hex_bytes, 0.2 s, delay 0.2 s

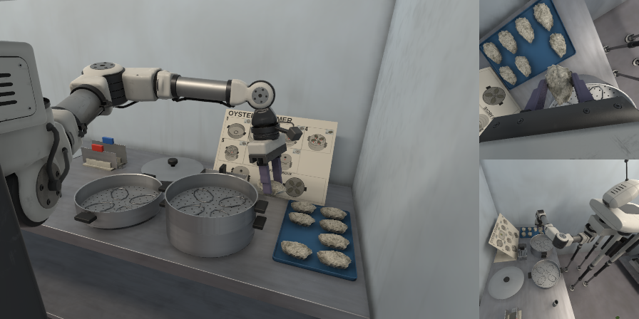R 102 311 629, 21 97 -12, -55 1 -84, 48. Base. Camera 483, 2 37 93, 100 -6 0

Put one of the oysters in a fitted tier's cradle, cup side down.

6DE9AE82D7808019ECA61800800800
